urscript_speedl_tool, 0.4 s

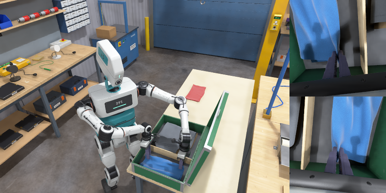R -23 1275 1056, 4 99 -16, -44 -13 -89, 8. L 202 1276 960, -9 99 -10, 44 13 89, 7. Base. Camera 1319, -2 57 82, 100 4 0

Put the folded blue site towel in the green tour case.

speedl(in_tool([0.000, -0.004, 0.001, 0.01, -0.01, 0.00]), a=5) # right
rq_move(244) # right
speedl(in_tool([0.000, 0.007, 0.000, 0.00, 0.00, 0.00]), a=5) # left
rq_move(244) # left
set_base([0.000, 0.000, 0.000])
